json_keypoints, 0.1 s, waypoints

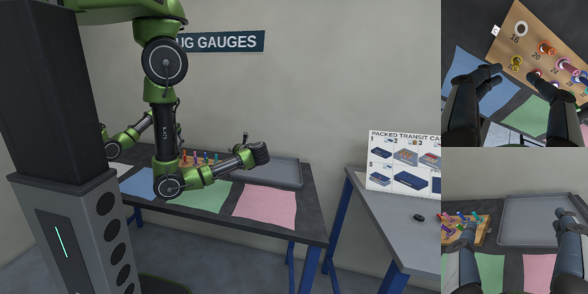R 456 -400 180, 93 7 -37, 8 -100 0, 126, tips 0 -75 146, 12 74 147, -12 74 147. L 539 38 111, -3 6 -100, 49 -87 -7, 39, tips 0 29 145, 12 -28 146, -12 -28 146. Base. Camera -465 -545 577, 89 26 -38, 28 -96 1
{"right": {"points": [344.9, -409.1, 223.9, 450.4, -327.5, 179.9, 462.0, -473.2, 180.0], "thumb": [0.0, -74.9, 145.6], "index": [11.5, 73.7, 146.7], "middle": [-11.5, 73.7, 146.7]}, "left": {"points": [542.4, 30.5, 231.1, 554.0, 12.0, 109.4, 524.9, 63.6, 113.3], "thumb": [0.0, 28.6, 145.2], "index": [11.5, -27.7, 146.1], "middle": [-11.5, -27.9, 146.4]}, "base": [0.0, 0.0, 0.000]}

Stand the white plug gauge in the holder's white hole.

{"right": {"points": [345.5, -409.1, 225.3, 450.4, -327.4, 180.1, 462.0, -473.1, 179.9], "index": [11.5, 73.6, 146.8]}, "left": {"points": [532.4, 56.9, 246.5, 543.3, 37.6, 124.9, 514.4, 90.0, 128.7], "thumb": [0.0, 29.1, 145.0], "index": [11.5, -27.9, 146.1], "middle": [-11.5, -27.8, 146.4]}, "base": [-0.5, 0.4, 0.000]}
